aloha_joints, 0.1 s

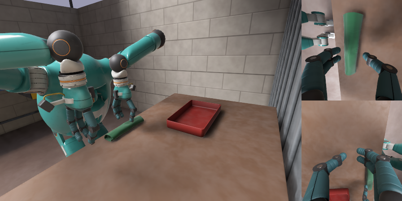R joints 132 82 -88 105 -71 91 51, 504 -256 129, 0 0 -100, -100 0 0, 24, tips 0 -22 146, 12 20 147, -12 20 147. L joints 143 43 -96 112 -70 71 94, 402 -16 63, 1 0 -100, 100 1 1, 54, tips 0 36 146, 12 -35 146, -12 -35 146. Torso joints 343. Base. Camera 879 -434 358, -58 74 -34, 80 60 -5
[2.489, 0.745, -1.683, 1.954, -1.224, 1.241, 1.643, 0.43, 0.000, 0.036, 0.146, 0.012, -0.035, 0.146, -0.012, -0.035, 0.146, 2.302, 1.438, -1.528, 1.833, -1.242, 1.580, 0.883, 0.19, 0.000, -0.022, 0.146, 0.012, 0.020, 0.147, -0.012, 0.020, 0.147, 0.343, 0.000, 0.000, 0.000]

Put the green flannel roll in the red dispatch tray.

[2.456, 0.720, -1.704, 1.963, -1.270, 1.204, 1.672, 0.43, 0.000, 0.036, 0.146, 0.012, -0.035, 0.146, -0.012, -0.035, 0.146, 2.302, 1.438, -1.528, 1.833, -1.242, 1.579, 0.883, 0.20, 0.000, -0.022, 0.146, 0.012, 0.021, 0.147, -0.012, 0.020, 0.147, 0.343, 0.000, 0.000, 0.000]
